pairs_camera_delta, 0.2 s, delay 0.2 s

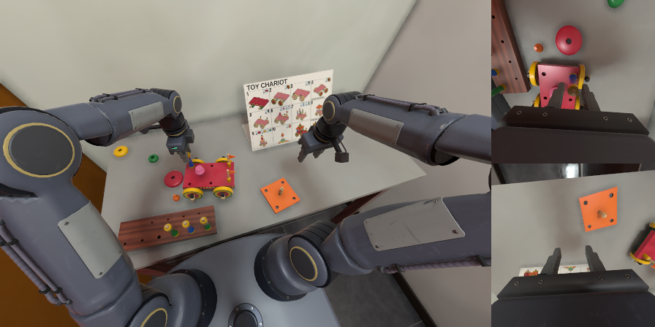R 212 -24 619, -5 46 89, -95 25 -18, 47. L -212 -32 664, 0 56 83, -5 -82 56, 34. Base. Camera 669, 0 -57 -82

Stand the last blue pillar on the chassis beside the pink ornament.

R: position x=+0 y=+0 z=+0 | L: position x=+3 y=-8 z=-37 rotation rx=+0.0 ry=+0.1 rz=+0.2 grip=+5 | base forward=+0 left=+0 turn_left=+0.0
